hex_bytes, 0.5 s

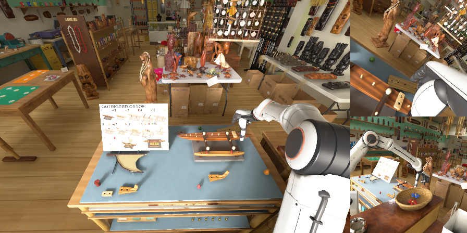R 392 621 650, -1 100 3, 1 -3 100, 96, tips 22 -15 175, 22 142 178, 9 62 105, -14 57 93, -31 55 85. Base. Camera 758, 0 62 78, 100 0 0

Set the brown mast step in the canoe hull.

8D58307F78008008007678018F681580073A81F800800800800800800800800800800800800
